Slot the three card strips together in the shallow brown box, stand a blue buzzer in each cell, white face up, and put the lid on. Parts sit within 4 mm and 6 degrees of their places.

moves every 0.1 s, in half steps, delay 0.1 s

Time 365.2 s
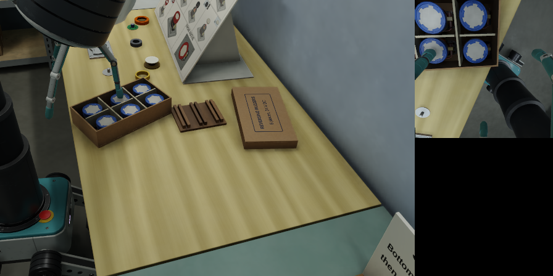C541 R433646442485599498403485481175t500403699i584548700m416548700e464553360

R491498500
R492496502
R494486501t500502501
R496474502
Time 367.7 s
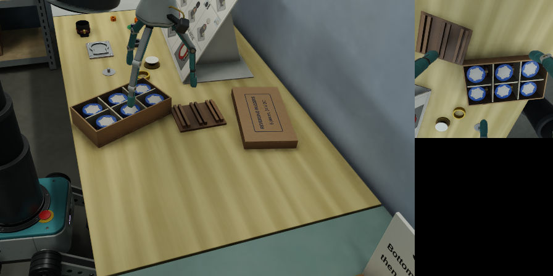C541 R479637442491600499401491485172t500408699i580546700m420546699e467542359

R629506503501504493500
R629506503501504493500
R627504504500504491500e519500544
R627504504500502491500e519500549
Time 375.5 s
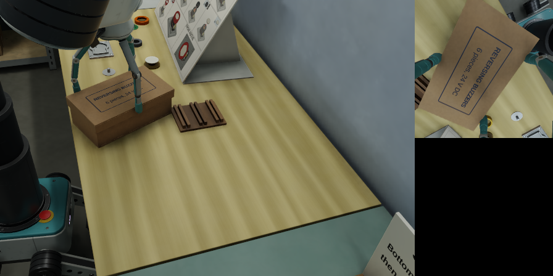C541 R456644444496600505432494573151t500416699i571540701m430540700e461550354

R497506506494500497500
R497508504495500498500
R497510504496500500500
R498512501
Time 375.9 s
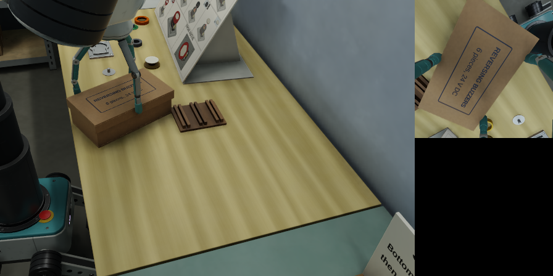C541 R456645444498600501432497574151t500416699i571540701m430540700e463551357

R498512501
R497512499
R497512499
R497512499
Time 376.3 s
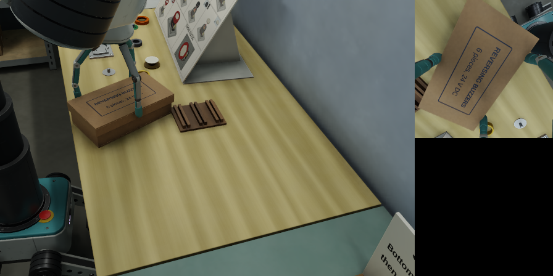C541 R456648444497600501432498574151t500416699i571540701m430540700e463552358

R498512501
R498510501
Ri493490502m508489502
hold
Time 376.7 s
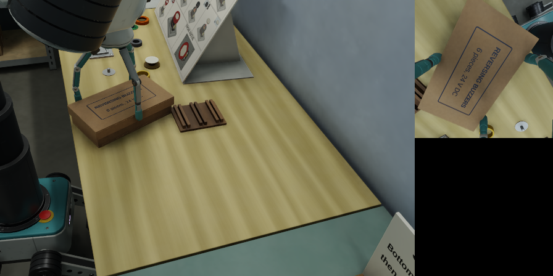C541 R456650444498600501432498574151t500416699i571540701m430540700e463553358

hold
Rt500508502i496495501m504495501
Rt500499500i499500500m500501500
Ri501500500m499500500
Rt500499500i502500500m498500500
Rt500499500i502500500m498500500
Rt500498500i502500500m497500500
Rt500493500i508504500m491504500
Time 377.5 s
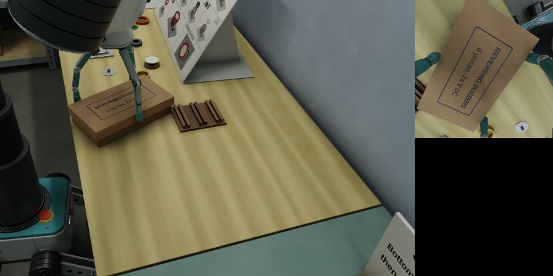C541 R456650444498600501432498574157t500413699i573542700m428542700e463553358

Rt500495501i509505500
Ri505503500
Ri500500499m500501500
R496492502
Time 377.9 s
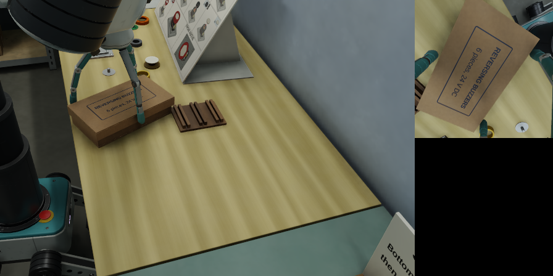C541 R456650444497600501432498574174t500407700i581546700m419546700e463553358

R496480502
R498458501
R498436501e506464490
R498418501
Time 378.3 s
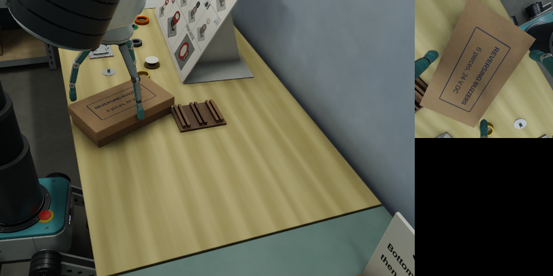C541 R456646443498600501432498574172t500407700i580546699m420546700e463552358

R499408503
R497414504
R496434502
R496458502
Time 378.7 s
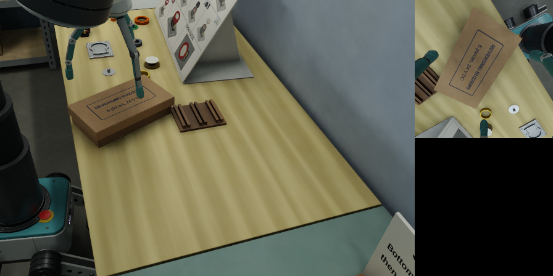C541 R456632444498600501432498574172t500407700i580546699m420546700e464545356

R498478501
hold
hold
hold
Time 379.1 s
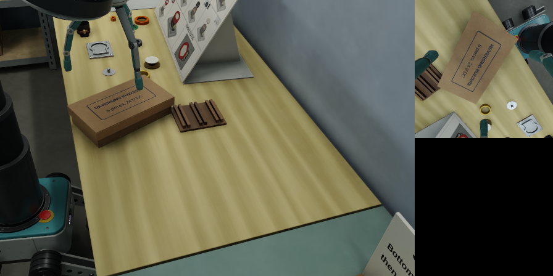C541 R456628443497600501432498574172t500407700i580546699m420546700e465543356

hold
hold
hold
R497500504
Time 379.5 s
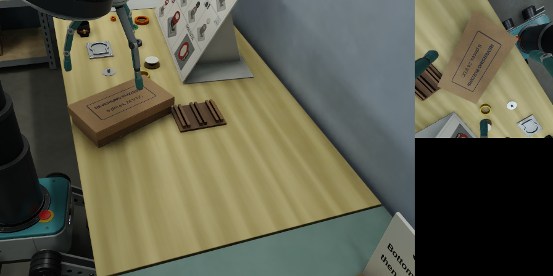C541 R456628443497600501432498574172t500407700i580546699m420546700e465543356

hold
hold
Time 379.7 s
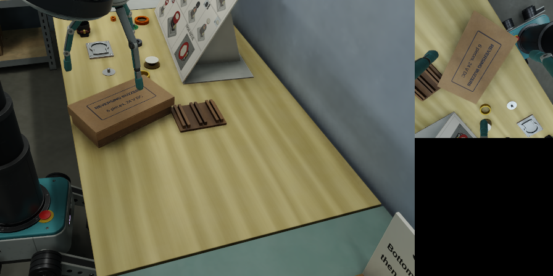C541 R456628444497600501432498574172t500407700i580546699m420546700e465543356

hold
hold
hold
hold
hold
hold
R498498501
done
